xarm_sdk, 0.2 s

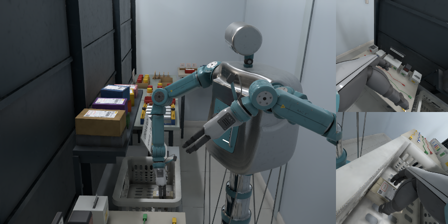R 310 -207 779, -12 -5 -99, 40 91 -10, 73, tips 15 3 125, 21 91 125, 4 91 125. L 424 332 1359, 13 -77 -62, -84 -42 34, 96, tips 15 12 123, 21 -106 124, 4 -106 125. Base. Camera 852 1099 1751, -37 -86 -35, -92 38 2
right.set_servo_cartesian([310.3, -207.2, 778.6, -174.2, -5.3, 156.0])
right.set_gripper_position(645)
right.move_thumb(14.9, 2.9, 124.6)
right.move_index(21.4, 90.9, 125.2)
right.move_middle(4.3, 90.6, 125.2)
left.set_servo_cartesian([423.8, 331.7, 1358.7, 151.5, -44.7, -42.9])
left.set_gripper_position(850)
left.move_thumb(15.2, 12.0, 123.1)
left.move_index(21.2, -105.6, 124.3)
left.move_middle(4.1, -106.2, 125.3)
base.move(0.0, 0.0, 0.0)

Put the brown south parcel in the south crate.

right.set_servo_cartesian([314.3, -199.2, 824.6, -174.3, -3.3, 154.5])
right.set_gripper_position(815)
right.move_thumb(14.9, -8.1, 123.6)
right.move_index(21.4, 101.9, 125.2)
right.move_middle(4.3, 102.6, 125.2)
left.set_servo_cartesian([423.6, 331.5, 1358.8, 151.5, -44.7, -42.9])
